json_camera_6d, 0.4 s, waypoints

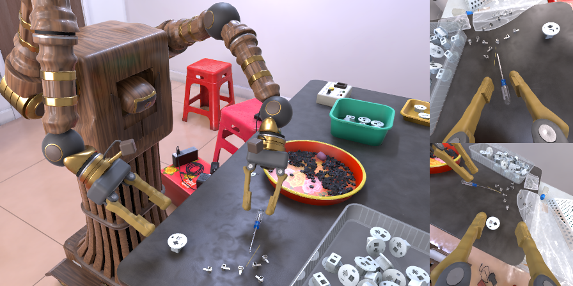R -115 136 661, 78 61 10, -29 50 -81, 58. L 94 134 741, -20 97 -15, -96 -16 25, 32. Camera 557, 1 -85 -53
{"right": {"position": [-0.115, 0.136, 0.661], "rotation": [0.550, -0.608, -0.573, -0.290, 0.505, -0.813], "gripper": 0.058}, "left": {"position": [0.094, 0.134, 0.741], "rotation": [-0.213, -0.195, -0.957, -0.956, -0.162, 0.246], "gripper": 0.032}}

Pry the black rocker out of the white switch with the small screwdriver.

{"right": {"position": [-0.116, 0.136, 0.661], "rotation": [0.549, -0.608, -0.573, -0.290, 0.505, -0.813], "gripper": 0.058}, "left": {"position": [0.096, 0.168, 0.762], "rotation": [-0.216, -0.202, -0.955, -0.955, -0.161, 0.250], "gripper": 0.032}}
